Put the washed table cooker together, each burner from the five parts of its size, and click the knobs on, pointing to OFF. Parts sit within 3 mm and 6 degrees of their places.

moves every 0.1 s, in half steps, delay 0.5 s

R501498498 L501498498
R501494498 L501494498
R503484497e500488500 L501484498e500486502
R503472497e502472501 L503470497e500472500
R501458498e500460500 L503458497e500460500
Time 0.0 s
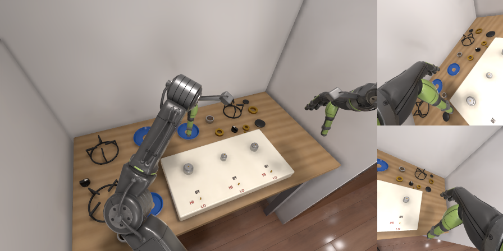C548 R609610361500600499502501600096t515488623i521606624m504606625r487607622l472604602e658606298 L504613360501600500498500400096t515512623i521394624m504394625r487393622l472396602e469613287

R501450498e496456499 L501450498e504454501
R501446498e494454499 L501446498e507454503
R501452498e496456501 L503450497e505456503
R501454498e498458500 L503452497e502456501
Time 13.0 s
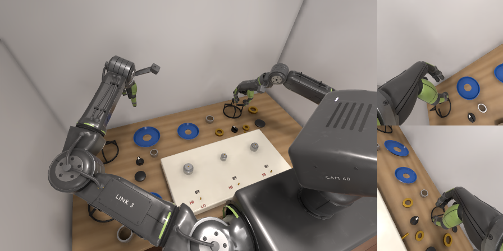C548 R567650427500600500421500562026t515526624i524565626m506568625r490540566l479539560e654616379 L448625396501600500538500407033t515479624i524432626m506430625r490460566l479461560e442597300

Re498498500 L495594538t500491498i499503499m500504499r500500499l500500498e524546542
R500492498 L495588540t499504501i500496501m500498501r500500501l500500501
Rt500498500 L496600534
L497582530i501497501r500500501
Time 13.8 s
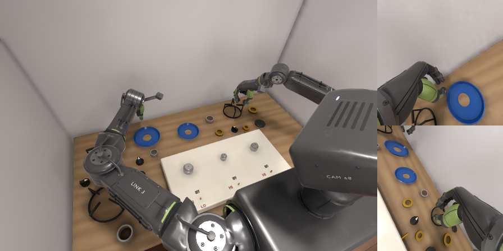C548 R567650427500600500421500562020t515529625i523565625m506565625r490540566l478539559e654616379 L446668415501600501538500407013t515466623i523438624m506438624r490460565l478461558e448615315

L500506498
hold
L501498498
hold
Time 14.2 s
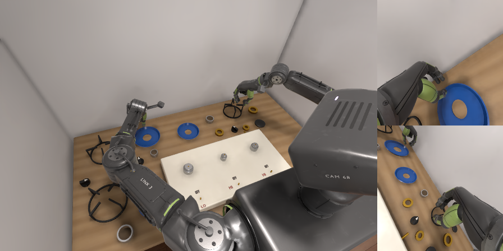C548 R567650427500600500421500562021t515529624i523565625m506565625r490540566l478539559e654616379 L445683420501600500538500407021t515471624i524435625m506435625r490460566l478461560e455623321

hold
hold
hold
L501496496
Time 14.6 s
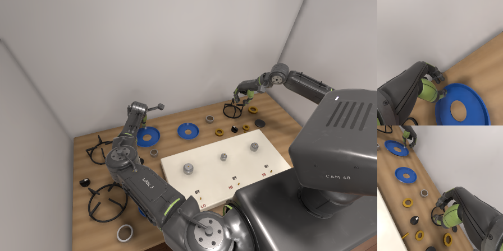C548 R567650427500600500421500562021t515529624i523565625m506565625r490540566l478539559e654616379 L445686421500600501538500407021t515471624i524435625m506435625r490460566l478461560e455624322

R499496496 L501494496
L501494496
R501496496 L501496496
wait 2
L500512498
L500526498500500498500
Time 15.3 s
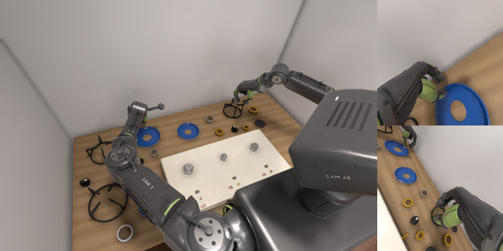C548 R567650427500600500421500562021t515529624i523565625m506565625r490540566l478539559e654616379 L445685421501600501538501407021t515471624i524435625m506435625r490460566l478461560e455624321

R500498498 L500530498
L500528498
L501520496
L501510496
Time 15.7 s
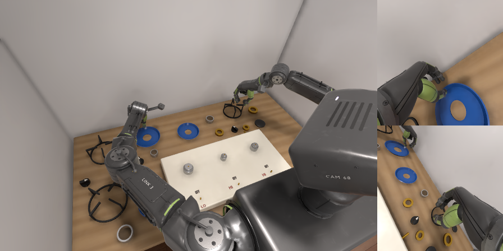C548 R567650426500600500421500562021t515529624i523565625m506565625r490540566l478539559e654616379 L445685421501600501538501407021t515471624i524435625m506435625r490460566l478461560e455624321

hold
hold
L501498498t500494500i500505500m500504500
hold
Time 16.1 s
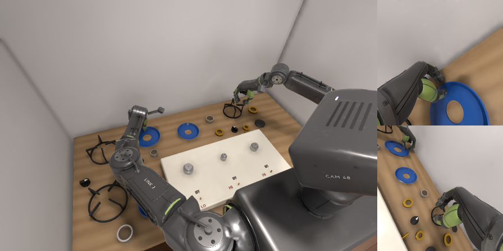C548 R567650426500600500421500562021t515529624i523565625m506565625r490540566l478539559e654616379 L445692421502600500538500407021t515471624i524435625m506435625r490460566l478461560e457627322

Li500505500m500504500
Lt500495500i500505500m500504500
Lt500495500i500505500m500504500
Li500505500m500504500
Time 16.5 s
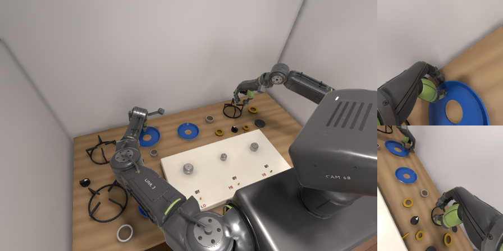C548 R567650426500600500421500562021t515529624i523565625m506565625r490540566l478539559e654616379 L445693421501600500538500407021t515471624i524435625m506435625r490460566l478461560e457628322

Lt500495500i499500500m500505500
Lt500495500
Lt500499500i499500500m500501500
L499500496t502482492i498511496m500508495r500500499l501500499
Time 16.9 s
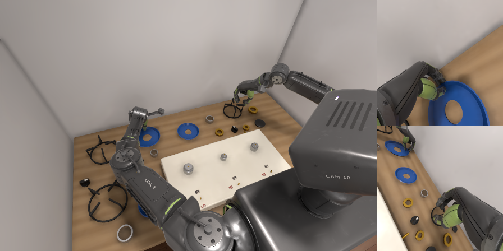C548 R567650426500600500421500562021t515529624i523565625m506565625r490540566l478539559e654616379 L445693421501600500538500407008t515464625i524442626m506441625r490460566l478461560e457628322

Lt505465481i496520492m499517490r500500497l501500497
Lt507455469i495525487m498523485
L501498498t507457471i497525487r500500497
Li500526486r500500497l501500498
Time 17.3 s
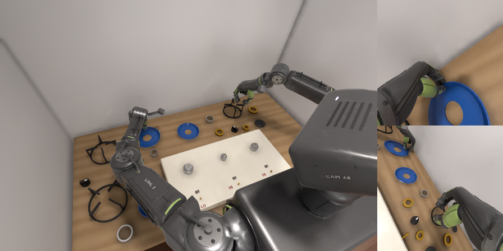C548 R567650426500600500421500562021t515529624i523565625m506565625r490540566l478539559e654616379 L445693421501600501538500407002t515461625i523443626m506444626r490460566l478461560e457628322

Lt507460473i496525487l501500498
Lr500500497l500500498
Lr500500497l500500498
hold
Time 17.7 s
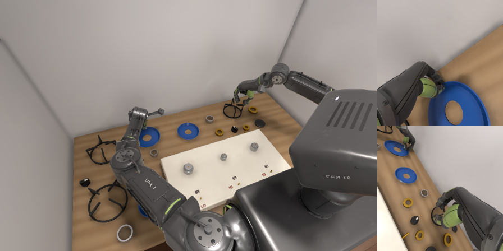C548 R567650426500600500421500562021t515529624i523565625m506565625r490540566l478539559e654616379 L445693421501600500538500407000t514457623i520445625m505445625r490460563l479461557e457628322

Lr500499497l500499498
L501494496
L501478496e496488499
L500456498r499499499l500499499e492472500
L500430498
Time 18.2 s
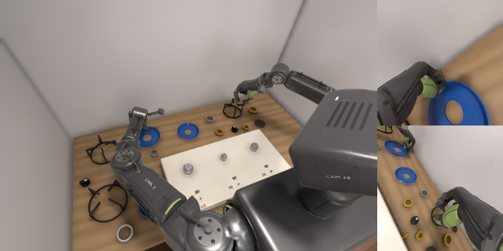C548 R567650426500600500421500562021t515529624i523565625m506565625r490540566l478539559e654616379 L445693421501600500538500407000t516457623i524445625m506445625r490460560l479460554e457628323

L501412496
L504412493r500499499l500499499
L513422485498500500500
L532432470493500497500t506457471i495521488m498519488r500499499
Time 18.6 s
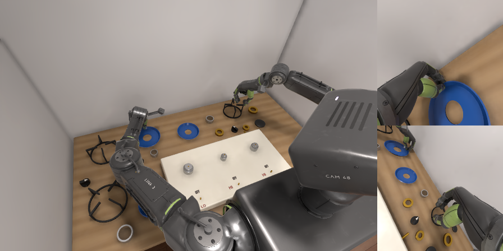C548 R567650426500600500421500562021t515529624i523565625m506565625r490540566l478539559e654616379 L445693421501600500538500407000t516457623i524445625m506445625r490459557l479460552e457627322

L548440452491500496500
L561452438486500495500e479468474
Re500496500 L570464430482500494500e485470479
L575476427475500491500e493474489
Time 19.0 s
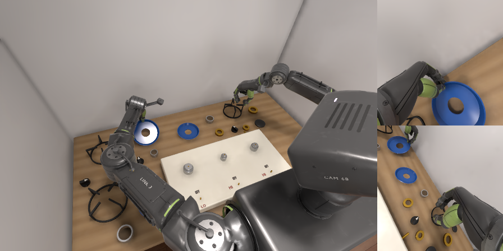C548 R567650426500600500421500562021t515529624i523565625m506565625r490540566l478539559e654616379 L445676420501600501538500407000t516458624i523447625m506447623r490458556l478458551e453619320

L577484426471500490500
L577486426469502491500
L577492426469502489500i495521489m498518489
L579498426471500488500
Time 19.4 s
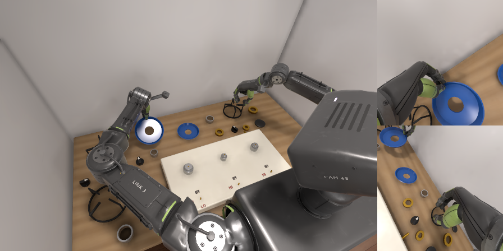C548 R567650426500600500421500562021t515529624i523565625m506565625r490540566l478539559e654616379 L454663411503600495538494408000t516458624i523447624m506447623r490457556l478458551e448612314

L579504426473500490500e507496511
L579510426476500493500e506496509
L575516427480500494500e503502505
L565524435485500495500e500510502
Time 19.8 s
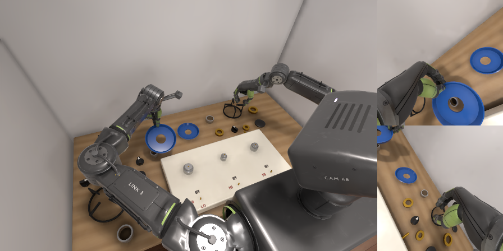C548 R567650426500600500421500562021t515529624i523565625m506565625r490540566l478539559e654616379 L470659395508597476536475410000t516459624i523447624m506447623r490457556l478458551e447608312

L552526449491500496500e500512502
L533528465493500496500
L516520482
L506512492
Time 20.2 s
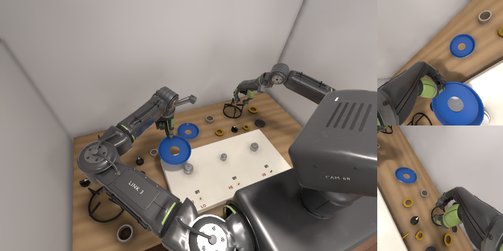C548 R567650426500600500421500562021t515529624i523565625m506565625r490540566l478539559e654616379 L485660380513591460534458416000t516458624i523447625m506447623r490457556l478458551e447606312

L503506497
hold
L500498498
hold
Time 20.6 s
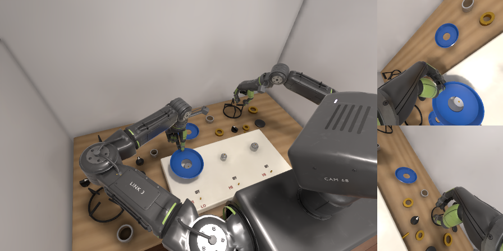C548 R567650426500600500421500562021t515529624i523565625m506565625r490540566l478539559e654616379 L498666367515586452533450420000t516458624i523447625m506447623r490457556l478458551e447609312

hold
hold
hold
L498498499
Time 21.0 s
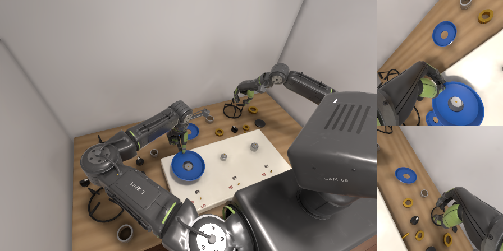C548 R567650426500600500421500562021t515529624i523565625m506565625r490540566l478539559e654616379 L499668366516586451533449421000t516458624i523447625m506447623r490457556l478458551e447610313

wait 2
Lt505457471m498517490
hold
L501500498
L502502500500500490500
L502508501500500482500
L500520502499500486500
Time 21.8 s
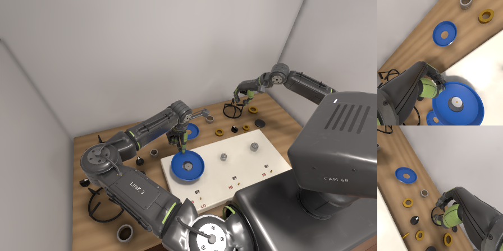C548 R567650426500600500421500562021t515529624i523565625m506565625r490540566l478539559e654616379 L498668367516586451533449421000t516458624i523447625m506447623r490457556l478458551e447610312

L500534498
L500538498
L500534498
L501524498
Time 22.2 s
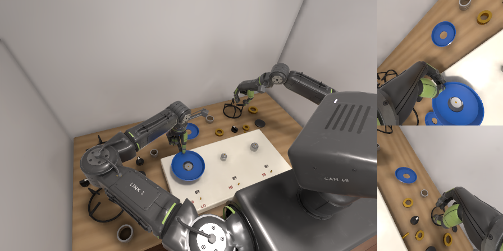C548 R567650426500600500421500562021t515529624i523565625m506565625r490540566l478539559e654616379 L499669367520585451530447421000t516458624i523447624m507447623r490457556l478458551e447611312

L501514498
L500504498
hold
hold
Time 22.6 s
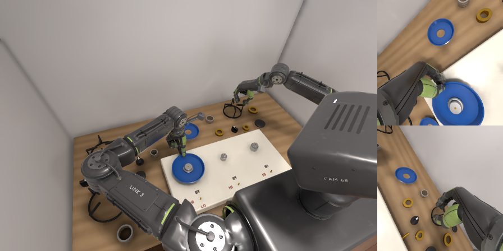C548 R567650426500600500421500562021t515529624i523565625m506565625r490540566l478539559e654616379 L499675367523584451528446421000t516458624i523447624m507447623r490457556l478458551e446615311

Lt502475489i497511496m499509496
R495498497 L500496498t500501500i500501500m500501500
R481506498500506500500 Lt500502500i500498500m500498500
R463514501500516500500 L500494498t500503499i501496499m500496499
R442522499500526500500 L500492498t500507499i500492500m500492500r500501502l500501501
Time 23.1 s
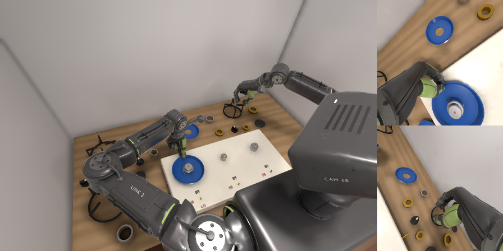C548 R567650426500600500421500562021t515529624i523565625m506565625r490540566l478539559e654616379 L499679367523584451528446421000t516458624i523447625m507447623r490457556l478458551e446617311

R428530501500534500500 L498490500i500491500m500492501r500502506l501502505
R418534501500538500500 L497486505t499505501i500496501m499496502r500501505l500502503
R416536501500540500500e411510525 L496480507502502500500t499501501r500501503l501502505
R418536503502540500500e404510521 L496472501502510501500r500500502l501501504
R418538503502542500500e397516514 L498466492505518503500t500503500i500497500m500497500r500500502
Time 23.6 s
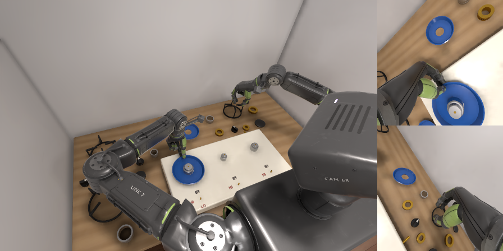C548 R563651427500600500425500566021t515529624i523565625m506565625r490540566l478539559e651617380 L499678367523584451528446421002t516462624i523445625m507445623r490457556l478458551e446617311

R420542501500542500500e391522507 L498468482507528503500r500500502
R420540501500540500500e389516500 L497468478509536502500r500500502l500500502
R422544500500540500500e387514492 L495474472509540502500r500500502
R422544502502540501500 L495478468508540500500r500500502
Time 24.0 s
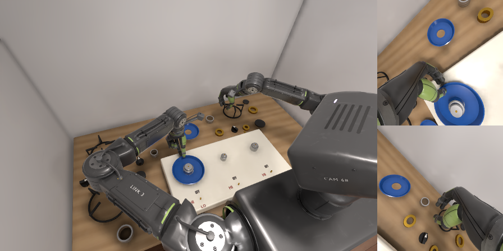C548 R549658427500600499442501581021t515529624i523565625m506565625r490540566l478539559e635620386 L499676368523584451528446421015t515468624i523438625m507438625r490459561l478460554e446615311

R427546503502540501500 L494482465508540500500r500500502
R433548502500538500500 L494484465508540500500
R445550501500532500500 L494488465508540500500
R455548500502524500500 L493490463508540498500
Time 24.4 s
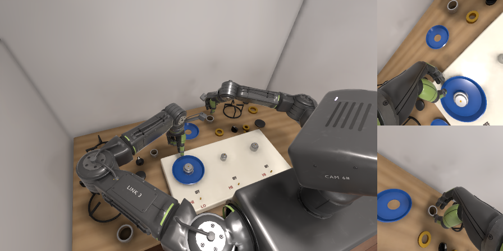C548 R531667428501600499470501595021t515529624i523565625m506565625r490540566l478539559e612623388 L497670367514586451515450415020t515470624i524436625m506436625r490459563l479461558e445612309

R475536500502514501500 L493492463508538498500
R489522498 L493494463510538498500
R500510502 L493496463507540496500e485498454
R502504500500500500500 L493496463507540496500
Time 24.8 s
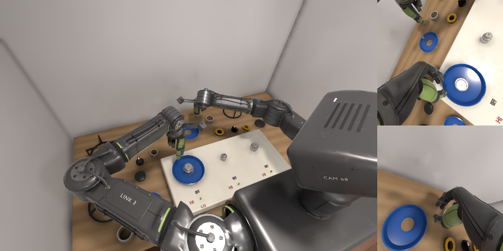C548 R515677429500600499499501600021t515529624i523565625m506565625r490540566l478539559e587627383 L495666360499589455489455411021t515471624i524435625m506435625r490459566l478461560e441611302

L491498463507540496500
L489502462507540494500
L489502462507540494500
L491502461507540494500
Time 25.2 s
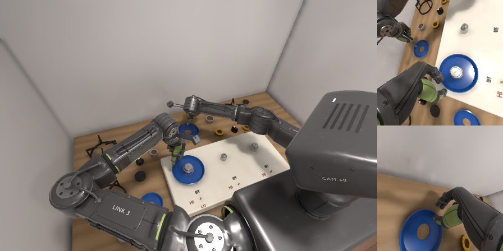C548 R506687429500600500514500599021t515529624i523565625m506565625r490540566l478539559e575630376 L492665352486593465460462416021t515471624i524435625m506435625r490459566l478461560e437612292

L491502463505540495500
L491504463504540493500
L489506463504540493500
L489506463504540493500
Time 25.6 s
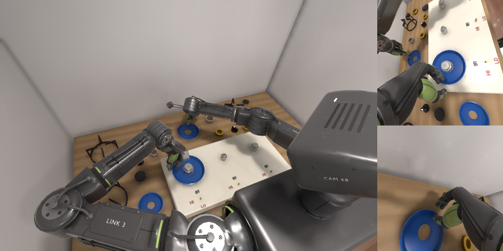C548 R506688430500600500514500599021t515529624i523565625m506565625r490540566l478539559e574630375 L490665345481595474438468428021t515471624i524435625m506435625r490459566l478461560e435612282

L489506463504540493500
L489508463502540491500
L489510463502540491500
L490510465502540491500
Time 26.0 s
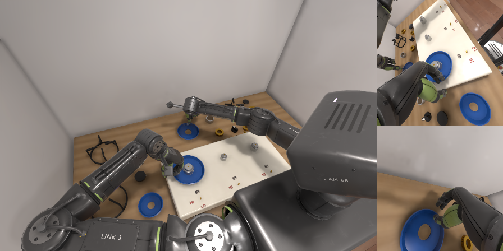C548 R506688430500600500514500599021t515529624i523565625m506565625r490540566l478539559e574630375 L486666337479597486416475452021t515471624i524435625m506435625r490459566l478461560e434613272

L490512465500540492500
L490514467500540492500
L490514467500540492500
L490516467500540492500
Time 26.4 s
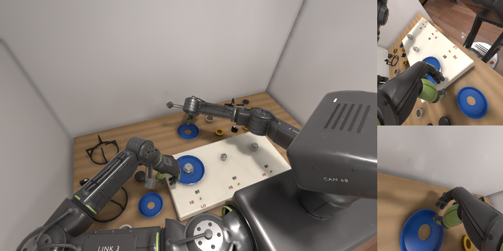C548 R505688430500600500514500599021t515529624i523565625m506565625r490540566l478539559e574630375 L484668329482598495404481478021t515471624i524435625m506435625r490459566l478461560e434614264

L491518469498540492500
L491520471498540492500
L492522473496540493500
L492524475496540493500
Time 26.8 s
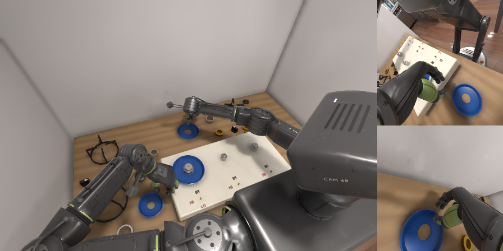C548 R506688430500600500514500599021t515529624i523565625m506565625r490540566l478539559e574630375 L481670323487599500401487503021t515471624i524435625m506435625r490459566l478461560e435615259

L495526479497536495500e498504517
L496528482497528495500
L497526488498518499500
L500524492
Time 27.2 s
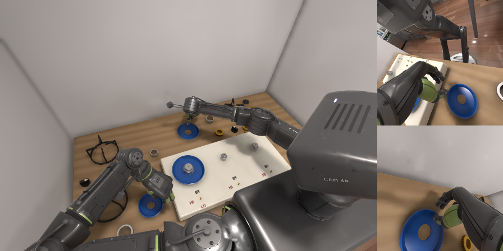C548 R506688430500600500514500599021t515529624i523565625m506565625r490540566l478539559e574630375 L479675317494600502406493533021t515471624i524435625m506435625r490459566l478461560e435616258

L501514496
L501506498
L502500500500500500500
hold
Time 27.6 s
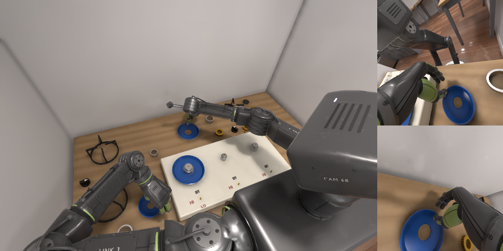C548 R506688430500600500514500599021t515529624i523565625m506565625r490540566l478539559e574630375 L477681312500600501418499557021t515471624i524435625m506435625r490459566l478461560e435617261

hold
hold
hold
R506498499 L506498499
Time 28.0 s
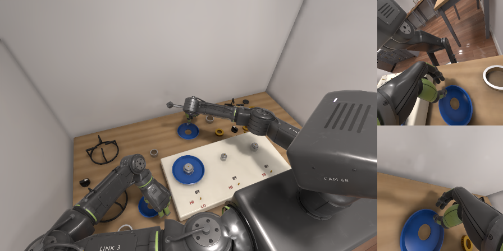C548 R505688430500600500514500599021t515529624i523565625m506565625r490540566l478539559e574630375 L476685310500600500421500562021t515471624i524435625m506435625r490459566l478461560e435618262

hold
R506498499
L504496499
R504496499
R504498499
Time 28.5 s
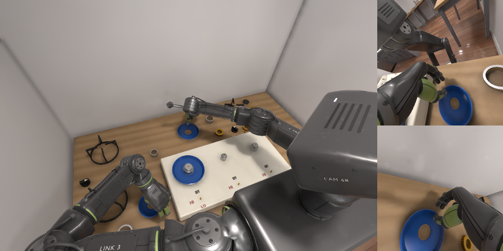C548 R506688430500600500514500599021t515529624i523565625m506565625r490540566l478539559e574630375 L476685311500600500421500562021t515471624i524435625m506435625r490459566l478461560e435618262

R504510499 L502498500
R504524499
R503528497
R504524499
R504516499
